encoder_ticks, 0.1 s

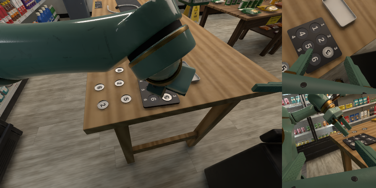R joints -12 30 72 133 -70 110 -86, 304 -331 119, 38 92 -7, 92 -38 1, 110. L joints 121 -3 -81 107 -139 95 35, 465 -169 85, 37 -42 -83, -75 -66 0, 70. Torso joints 102. Camera 261 -25 325, 62 -21 -76, -32 -95 0
1912,2385,2867,3566,1252,3304,1073,110,3422,2013,1122,3261,468,3132,2447,70,102

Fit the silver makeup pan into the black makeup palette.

1912,2386,2867,3566,1252,3304,1074,110,3449,2027,1147,3286,491,3157,2446,70,102
